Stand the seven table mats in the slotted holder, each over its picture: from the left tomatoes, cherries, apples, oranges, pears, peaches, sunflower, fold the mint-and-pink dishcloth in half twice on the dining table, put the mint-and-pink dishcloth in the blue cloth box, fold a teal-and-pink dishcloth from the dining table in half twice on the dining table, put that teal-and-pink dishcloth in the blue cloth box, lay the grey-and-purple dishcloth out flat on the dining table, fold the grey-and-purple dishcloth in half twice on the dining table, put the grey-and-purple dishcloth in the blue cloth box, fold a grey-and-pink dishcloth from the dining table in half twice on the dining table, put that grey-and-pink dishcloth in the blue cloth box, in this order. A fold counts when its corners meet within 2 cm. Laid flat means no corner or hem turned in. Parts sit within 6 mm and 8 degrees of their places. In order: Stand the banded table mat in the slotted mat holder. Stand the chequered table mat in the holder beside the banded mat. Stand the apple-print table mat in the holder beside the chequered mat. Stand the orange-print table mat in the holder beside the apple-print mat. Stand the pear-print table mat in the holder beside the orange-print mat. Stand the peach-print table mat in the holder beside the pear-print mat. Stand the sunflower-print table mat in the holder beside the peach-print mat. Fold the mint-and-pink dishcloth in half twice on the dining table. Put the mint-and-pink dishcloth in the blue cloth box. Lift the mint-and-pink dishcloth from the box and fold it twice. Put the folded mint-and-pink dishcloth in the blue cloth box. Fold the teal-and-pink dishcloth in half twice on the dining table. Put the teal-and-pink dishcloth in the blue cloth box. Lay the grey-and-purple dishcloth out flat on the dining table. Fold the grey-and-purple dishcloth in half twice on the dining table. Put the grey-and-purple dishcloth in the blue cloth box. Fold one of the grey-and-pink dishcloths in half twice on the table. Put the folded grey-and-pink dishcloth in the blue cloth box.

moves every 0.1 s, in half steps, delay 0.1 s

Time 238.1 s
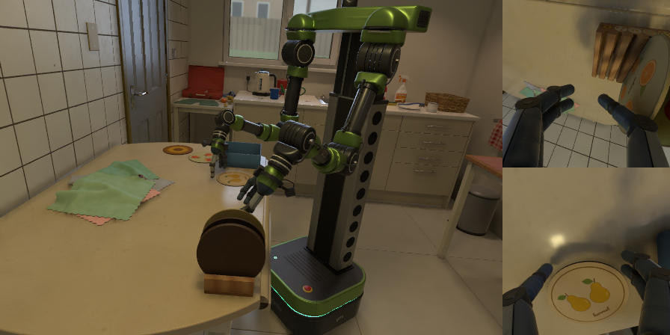C521 R470636582500600502530498595100t500441646i512558646m488559646e552598633 L499605444444578527489526404036t500527646i512474647m488474646e585588507

R506512499 L492566602526494519500
R504510498 L495562604528494520500
R504508500 L499560607530492520500
R504508500 L505556607532492518500
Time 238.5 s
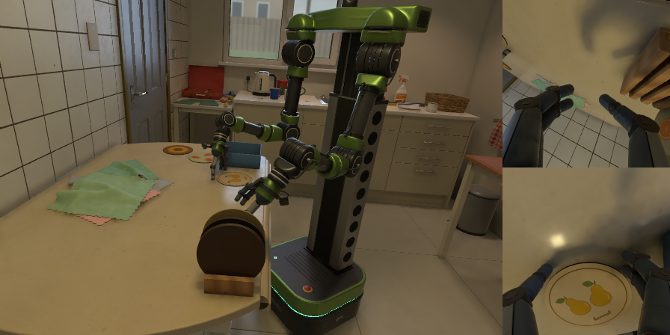C521 R471638582500600502530498595100t500441646i512558646m488559646e553598633 L498616462434566537489540409037t500528646i512474647m488474646e594594519

R506506499 L511552608534490518500
R508504497 L517548611534488518500
R512502497 L521546611536488517500
R513502494500500498500 L527542610536486517500
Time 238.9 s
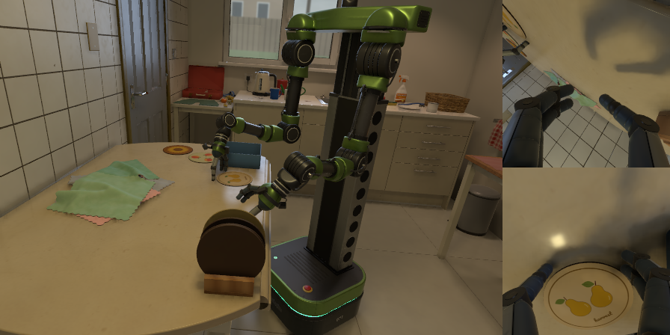C521 R472639582500600502530499595101t500441646i512558646m488559646e554598633 L500625484425549544491559419037t500528646i512474647m488474646e604598531

R515502490t500500499 L531536607538486515500
R516502482500498498500 L536532603538484515500
R517502474 L540526600539484513500
R518500470500496500500 L543522594539482511500
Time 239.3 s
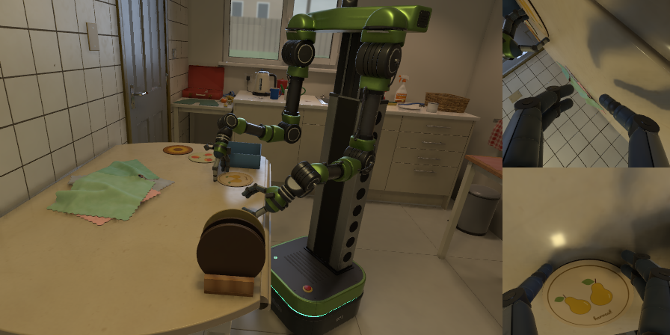C521 R474639579501600501530499595100t500441645i512558646m488559646e554598633 L505630499418534546492573432037t500528646i512474647m488474646e617598543

R518500468 L548518588539482511500
R518500466500496500500 L550514585537482509500
R518500466 L553512581537480509500
R516500466500496500500t500499501 L557514577539480507500
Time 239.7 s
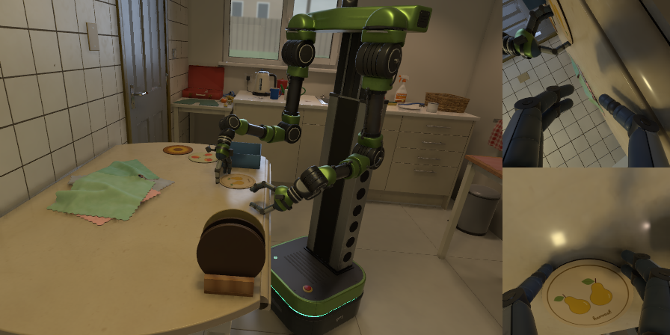C521 R477639573501600501528498596100t500441645i512558646m488559646e554598633 L513631513411520542494585448035t500526646i512474647m488474646e630596553

R516500468m500499500 L562518574542480505500
R516500468t500499501 L562514570542480505500t500503500
R518502468500498500500 L563508564542478505500t500504500
R518502468500496500500 L563502558540478505500t500504500
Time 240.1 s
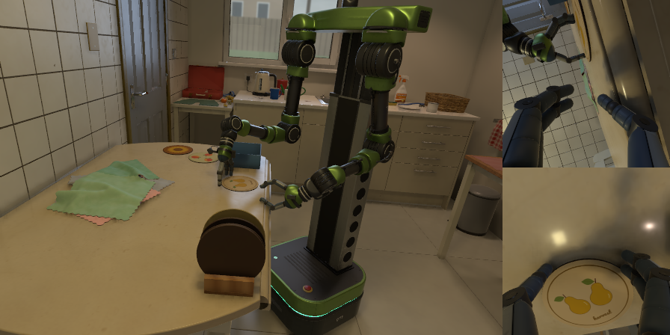C521 R479639568500600501527499596101t500441646i512558646m488558646e553599632 L523633525406509533498595468036t500527645i512474647m488474646e643591562

R518502468 L566498552538476503500t500501500
R518502468502496498500 L567500546538476501500
R518502466 L563508542536478500500t500499500
R518502466 L542530533530482502500
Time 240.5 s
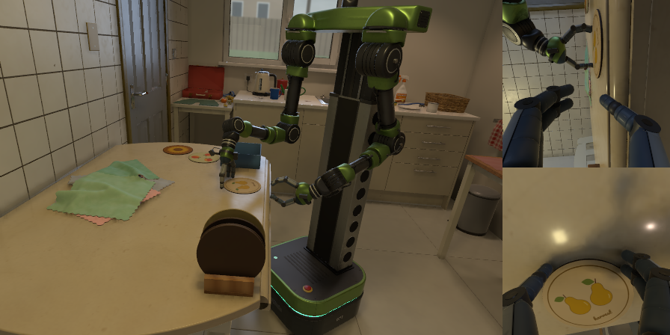C521 R482639562500600502525498597101t500441646i512558646m488558646e552598631 L534633533402502521500600490037t500528645i512474647m488474646e655583569

R518502466500496500500 L519548524520488500500
R518502468t500499499 L502552514
R518502468500494500500 L493542505
R520502468
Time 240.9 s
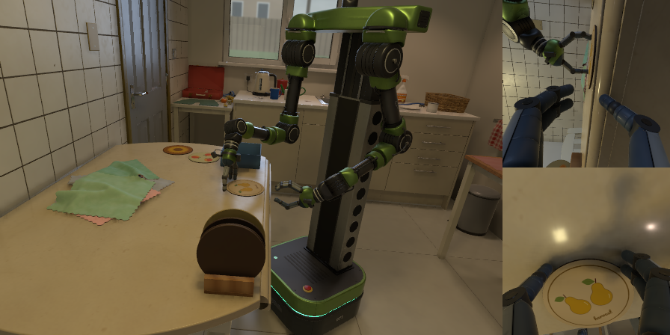C521 R485639556500600501523499597101t500440645i512558646m488558646e551598630 L536641536401500515500600499037t500528645i512474647m488474646e658583565

R522502470500494498500 L498510502500500500500
R523500475500494498500
R523500477500492500500
R523500477500492500500t500501500 L500500500
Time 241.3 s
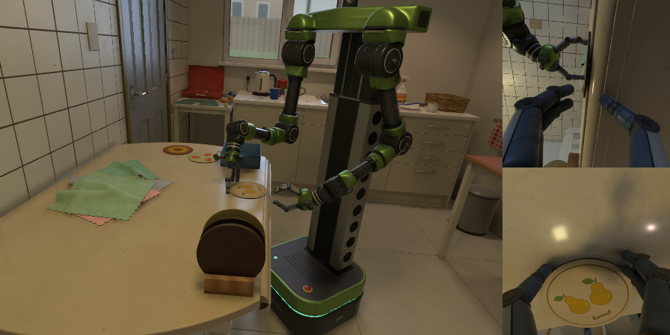C521 R489639551501600502519498598102t500440645i512558646m488559646e550598629 L536642536401500515500600499037t500528645i512474647m488474646e658584564

R521500476500492500500t500501501m500499501
R523500479500492500500
R523500481500492500500
R524502481500490500500
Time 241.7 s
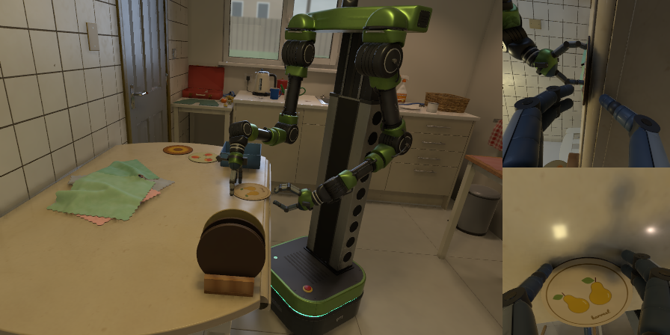C521 R492639547500600501515499599101t500441646i512558646m488559647e550598628 L536642536401500515500600499037t500528645i512474647m488474646e658584564

R524502481500490500500
R526502481500490500500
R524502481502490498500m500499500
R524502483502490498500
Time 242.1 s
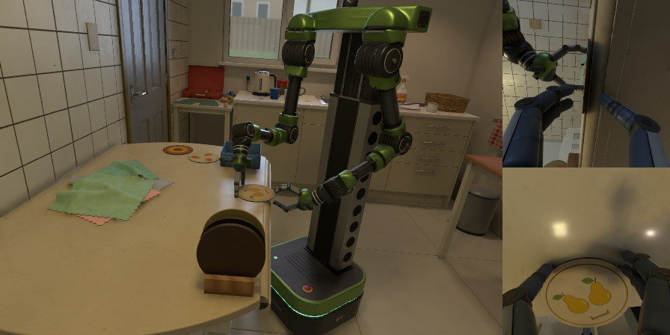C521 R496639544500600501509499600101t500441646i512558646m488559647e550598627 L536642536401500515500600499037t500528645i512474647m488474646e658584564

R520502484502492498500
R517502490500494500500
R513502494
hold
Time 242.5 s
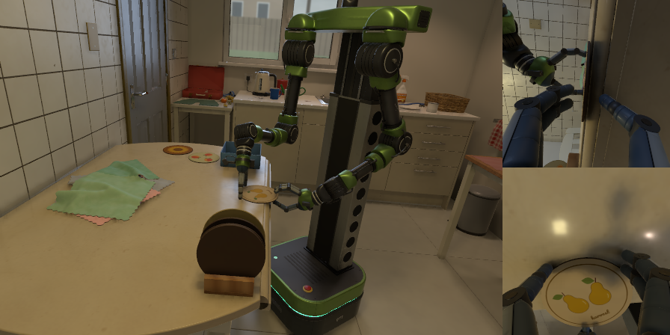C521 R499639542500600501505499600101t500441646i512558646m488558647e550598627 L536642536401500515500600499037t500528645i512474647m488474646e658584564

Rt500501499
R502502500
hold
Rm500500499
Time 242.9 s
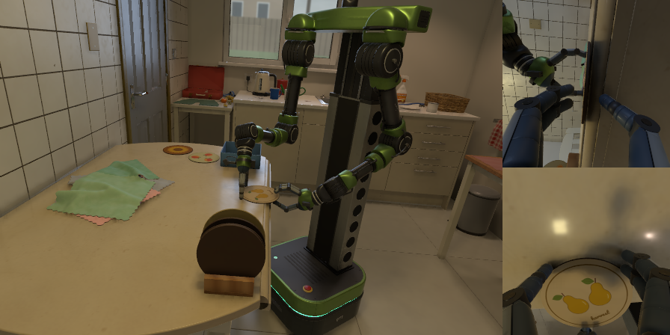C521 R499639541500600502505498600100t500441645i512558646m488558647e550598627 L536642536401500515500600499037t500528645i512474647m488474646e658584564

hold
hold
Rt500500501
L500500500
Rm500500501
hold
L502500500
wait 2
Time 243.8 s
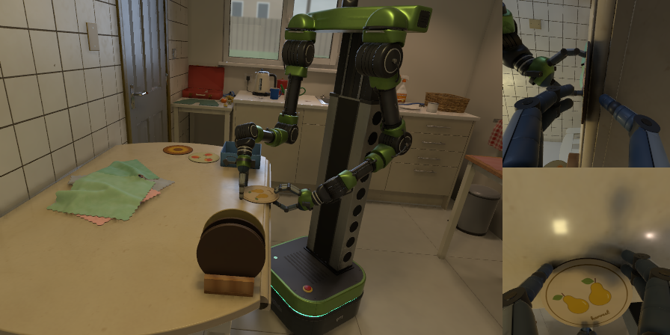C521 R499639541500600501505499600100t500441646i512558646m488559647e550598627 L536643536401500515500600499037t500528645i512474647m488474646e657584564

R500498502 Lt500495500i500505500m500505500
R500494502t500499500
R498484502 Lt500495500i500505500
R494476499 Lt500495500i500506500m500505500
R492468501 Lt500495500i500505500m500505500
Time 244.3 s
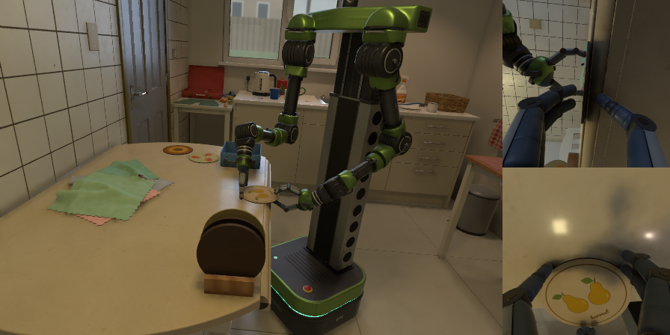C521 R499637542500600502505498600101t500440646i512558646m488558647e550598626 L536643536401500515500600499027t500522645i512479647m488478646e657584564

R489464505 Lt500495500i500506500
R476460515500504500500 Lt500495500i500506500m500505500
R458462529500510500500 Lt500495500i500506500m500505500
R438470549500518500500 Lt500495500i500506500m500505500
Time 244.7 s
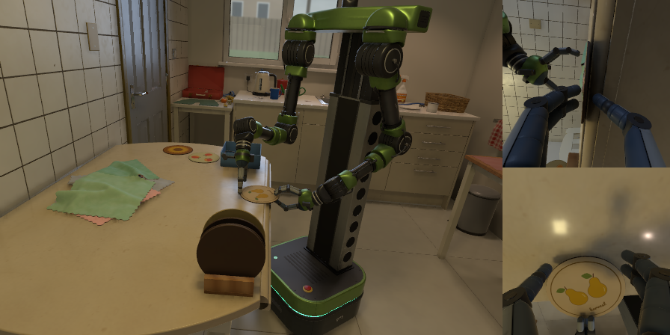C521 R496631543500600502506498600101t500440646i512558646m488558647e548598625 L536643536401500515500600499014t500516645i512485647m488484646e657584564

R421480567500522500500 Lt500495500i500506500m500505500
R412488576500526500500 Lt500495500i500506500m500505500
R410490580502526500500 Lt500495500i500506499m500505500
R408490579502528500500 Lt500498500i500501499m500505500
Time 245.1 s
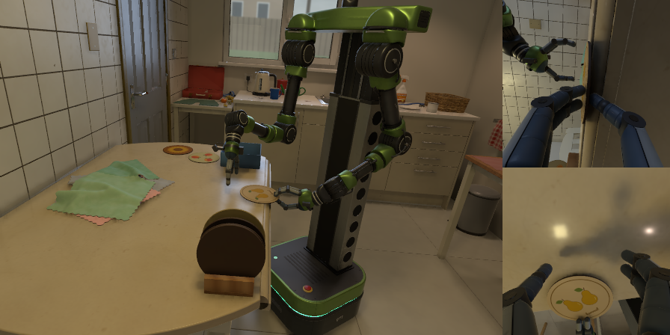C521 R483628554501600501519499598101t500440646i512558646m488558647e546598626 L536643536401500515500600499003t500511646i512491647m488489647e657584564

R414490576502526500500 Lt500501500i500501499m500505500
R439492553502518502500 Lt500494497i500506497m500504498
Lt500482491i500515494m500512494
R491498509 Lt500471483i500522489m500520489
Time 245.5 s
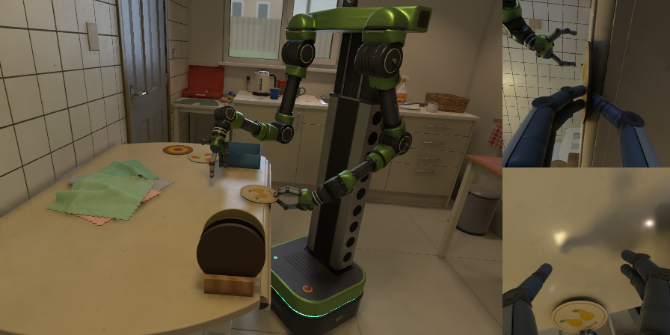C521 R470627565501600502532498595101t500440646i512558646m488558647e543597626 L536643536401500515500600499001t500510645i512492646m488492647e657584564

R500498502500502500500 Lt500470480i500525486m500523487
Lt500471481
R502498500500500500500 Lt500472482
R498498504500500500500
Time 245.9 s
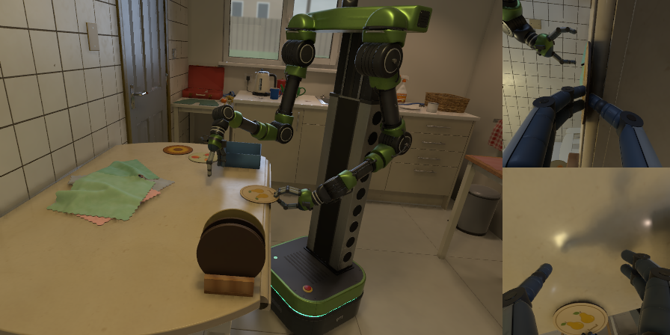C521 R469626566501600502533498594101t500440646i512558646m488558647e543597626 L536642536401500515500600499000t500508644i512493646m488493646e657584564

R471496527500508500500 L502496502
R441494553500518500500 L502488502
R422492575500526500500 L502476502
R419490587500528502500 L500462500
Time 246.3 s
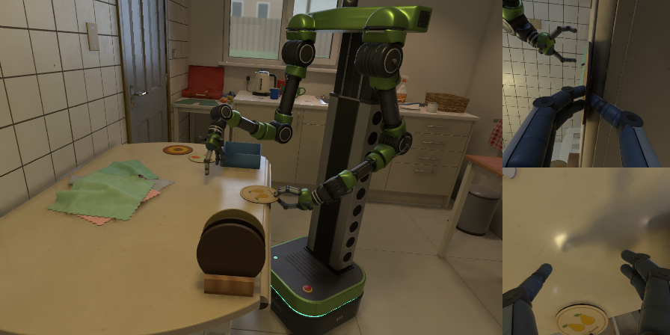C521 R461626573502600502541498591101t500440646i512558646m488558647e540597626 L536641536401500515500600499000t500508644i512493646m488493646e658583564

R422490593500528502500 L500452500
R430494598502528502500 L500444498498500500500
R439496603502528500500 L493438491494504501500
R447496608502528500500 L482436480488508501500
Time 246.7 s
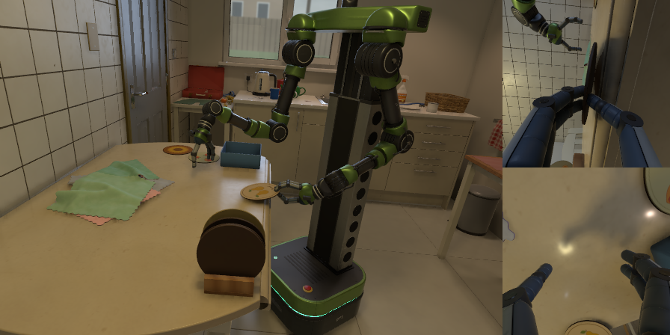C521 R448625589501600501556498583101t500440646i512558646m488558647e535596628 L536632536401501516500600498000t500507644i512493646m488492646e660581566

R456498614500526500500 L470446466478514501500
R464500616500526500500 L461458455470518500500t500473483i500526486m500524486
R474502618502526500500 L458466447466522502500
R482502619502524502500 L457466442466522500500
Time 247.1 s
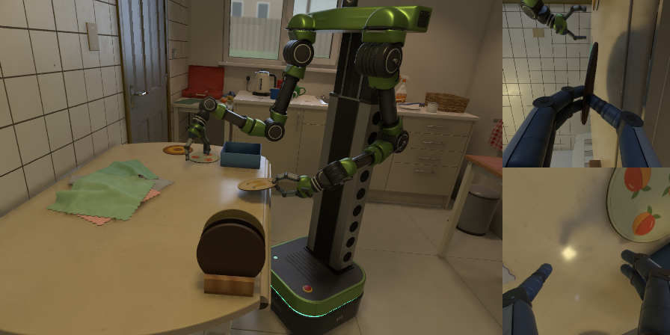C521 R442625606502600500567498575101t500440646i512558646m488558647e534596631 L530625530403503524500599485000t500507644i512492647m488492646e651585568

R489504620502524502500 L457464438466522500500
R493504622502524500500 L457462436464520498500
R495504622502524500500 L460460435464520496500
R495504622502522500500 L460458433464520496500
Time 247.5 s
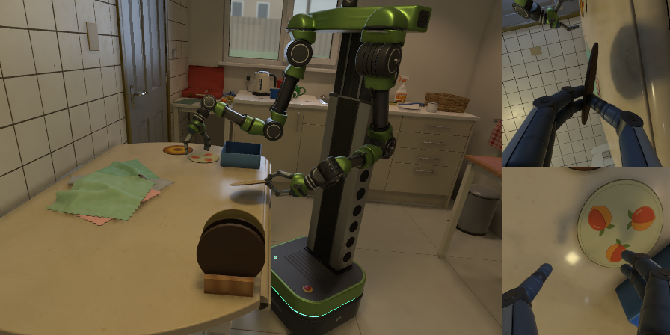C521 R440626627502600501577498564101t500440646i512558646m488558647e534596635 L523619520407510535497594465000t500507644i512492647m488492646e639592563

R497504621502522500500 L462454431464520496500
R498504619502522500500 L462454429465520494500t500474484
R497504610502520500500 L465454425463518491500
R496502598500518500500 L465454421463518491500
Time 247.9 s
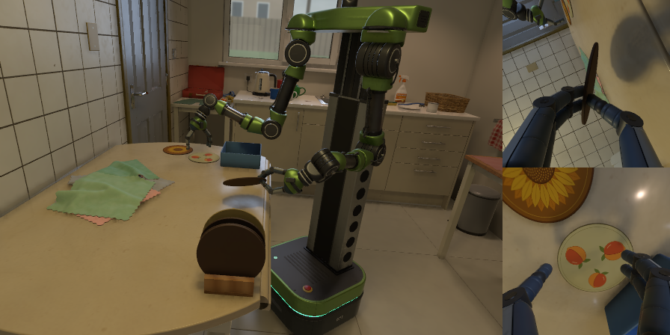C521 R439627648502600501584498553101t500440646i512558646m488558647e533596639 L516612509412521543494584447000t500507644i512493647m488492646e626597552

R497502574500514500500 L468454417463518491500
R500500550502510500500 L468456416465518490500
R501500526 L470456412465516488500
L471456410463516487500
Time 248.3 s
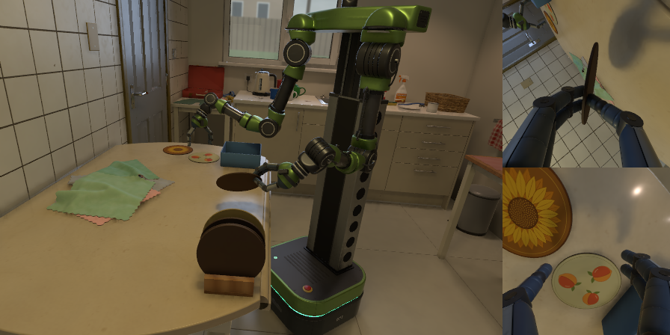C521 R438627660502600500588498547101t500440646i512558646m488558647e531595642 L510605495419536546492571430000t500507644i512493647m488492646e612598539

L475458406463514485500
L477458405463514485500
L480460403466514484500
L482460401466514484500
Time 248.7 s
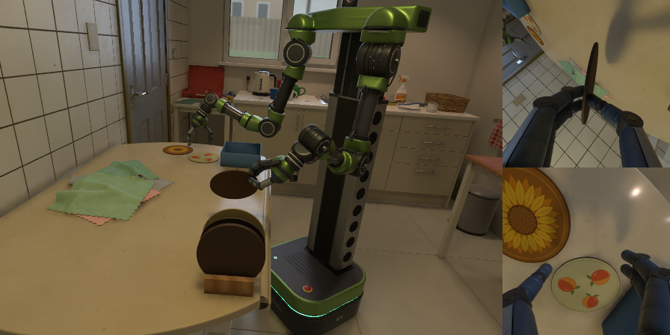C521 R438627661502600501589498546101t500440646i512558646m488558647e531595642 L505598478426552543491556417000t500507644i512493647m488492646e599596524

L484464397466512480500t500474485i500526485m500525485
L488464396464512480500
L491466394466510478500
L495468393466510478500
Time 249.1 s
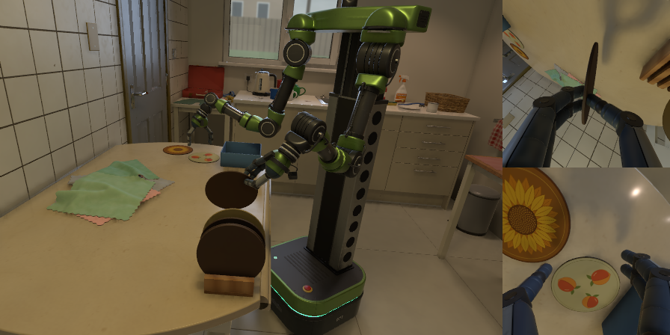C521 R438627661502600501589498546101t500440646i512558646m488558647e531595642 L503593460437568537489539409000t500507644i512493647m488492646e588590511

L497472391467508476500
L501476391469508474500
L504482398471508474500
L507486410475506477500
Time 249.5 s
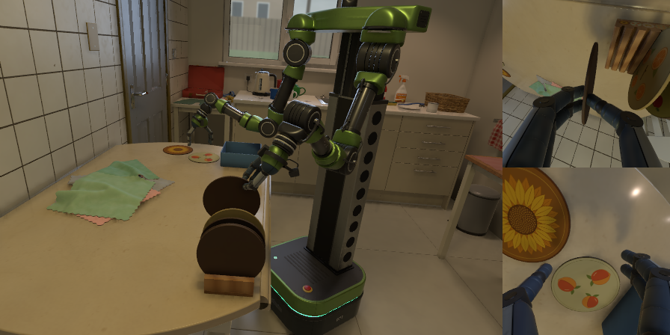C521 R438627661502600501589498546101t500440646i512558646m488558647e532595642 L502588439451584525488522403000t500507644i512493647m488492646e579582499

L508492432480504483500
L506492454487502488500
L505496476493500495500
hold
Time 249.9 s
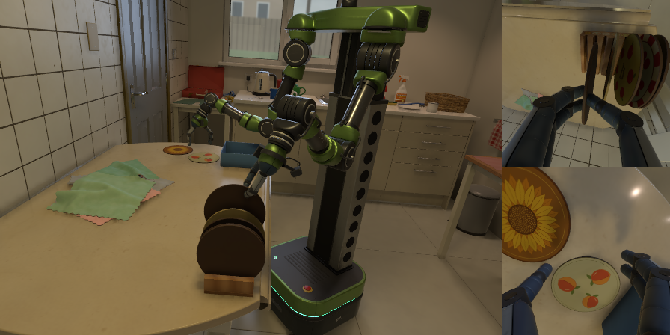C521 R438627661502600501589498546101t500440646i512558646m488558647e532595642 L503587429459589518487514402000t500507644i512493647m488492646e576578494

hold
hold
L502502500498500500500
L502506500
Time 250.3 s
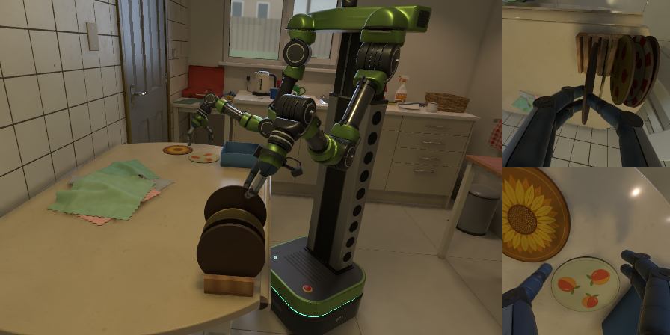C521 R438627661502600501589498546101t500440646i512558646m488558647e532595642 L503588429459590517487513402000t500507644i512493647m488492646e576578495

L502512498496500500500
L504516498496498500500t500475486i500527485
L504516498
L504514500
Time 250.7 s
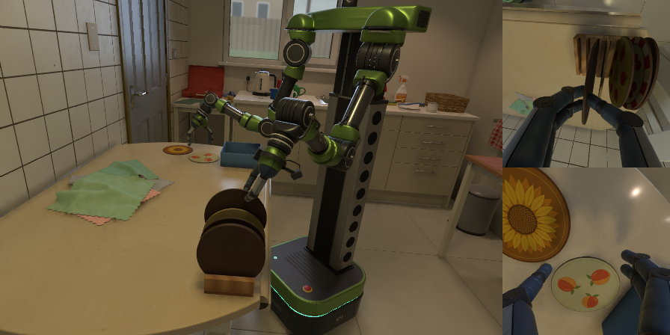C521 R438627661502600501589498546101t500440646i512558646m488558647e532595642 L503590429459590515488511401000t500507644i512493647m488493646e577579496

L502510500498500502500
hold
L502502500
L502500502m500526484
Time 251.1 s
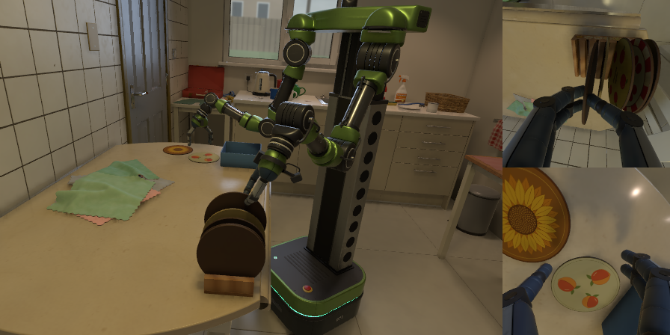C521 R438627661502600501589498546101t500440646i512558646m488558647e532595642 L503592429459590514488510401000t500508644i512493647m488493646e577580497

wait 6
L504498500
hold
hold
L502500500
L502502500502500500500
L502506500
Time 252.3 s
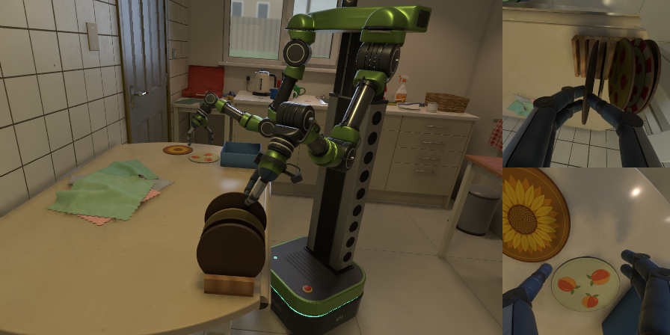C521 R438627661502600501589498546101t500440646i512558646m488558647e532595642 L503592429459590514488510401000t500508644i512493647m488493646e578580497

L502508500
L502510500
L502510502498500500500
L502508502
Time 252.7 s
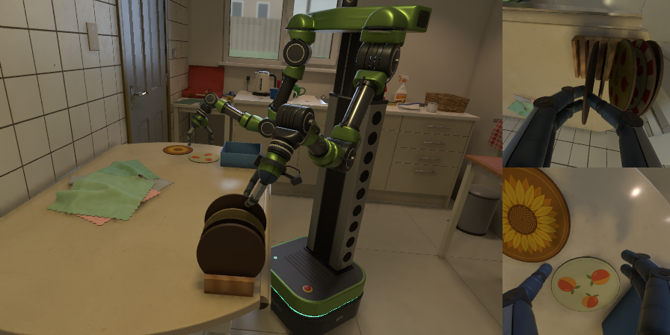C521 R438627661502600501589498546101t500440646i512558646m488558647e532595642 L503594429459590515488511401000t500508644i512493647m488493646e578581497

hold
hold
hold
L504502502
L504504502
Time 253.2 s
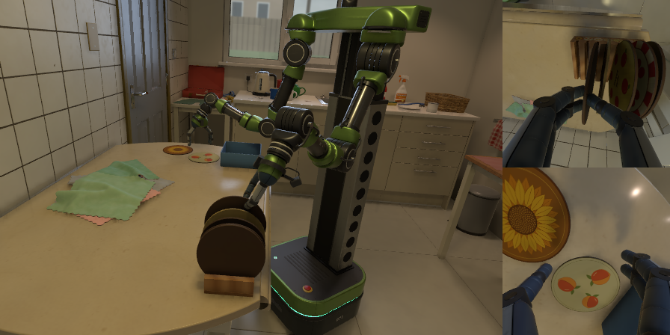C521 R438627661502600501589498546101t500440646i512558646m488558647e532595642 L503595429459590514488510401000t500508644i512493647m488493646e578581498

L502506502498500500500t500476487i500527484m500526483
L502506502
L502506502
L504504502498500502500
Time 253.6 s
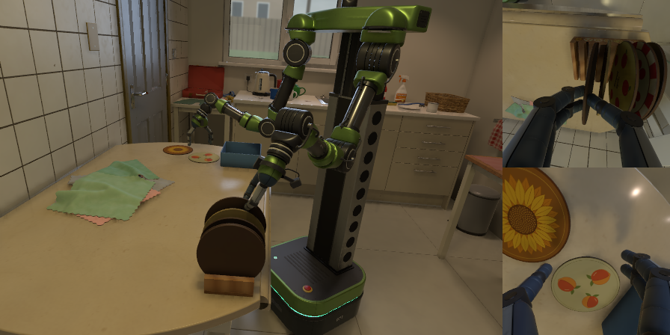C521 R438627661502600501589498546101t500440646i512558646m488558647e532595642 L504596429459590514488509401000t500508644i512493647m488493646e578582499

L502502502
hold
hold
hold
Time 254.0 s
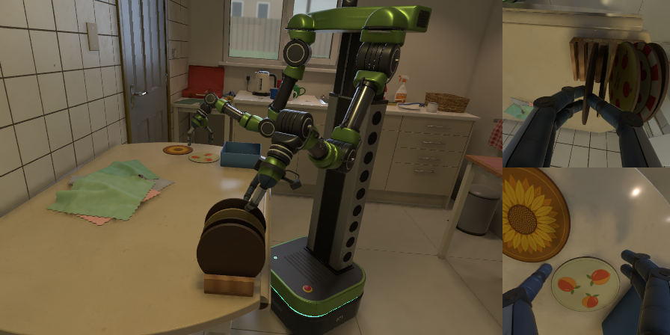C521 R438627661502600501589498546101t500440646i512558646m488558647e532595642 L504597429459590513488508401000t500508644i512493647m488493646e579582499

Lt500493497i500506496m500505496
Lt500516503i500490499m500490499
Lt500523503
Lt500524503i500490498m500490498
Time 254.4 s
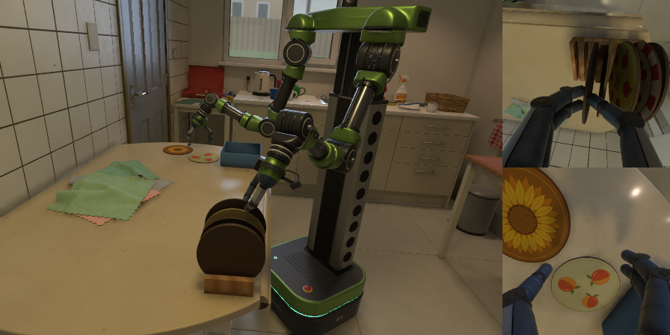C521 R438627661502600501589498546101t500440646i512558646m488558647e532595642 L503597429459590513488508401014t500519646i512487645m488487645e579582499

Lt500504501i500487501m500487501
Lt500489499i500492501m500492502
Lt500485498m500496502
Lt500489498i500499501
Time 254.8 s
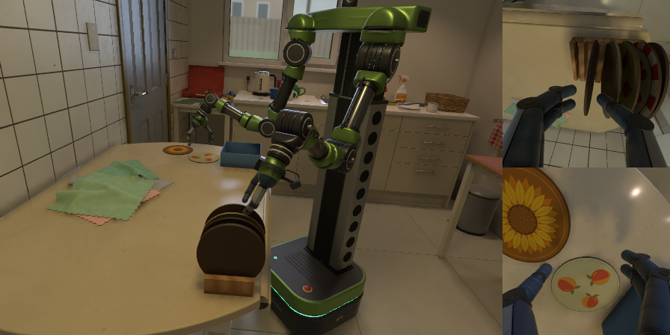C521 R438627661502600501589498546101t500440646i512558646m488558647e532595642 L503597429459590513488508401023t500517646i512477646m488477646e579582499

Lt500494499
hold
Lt500498500i500501500
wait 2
R502500500 L504494500
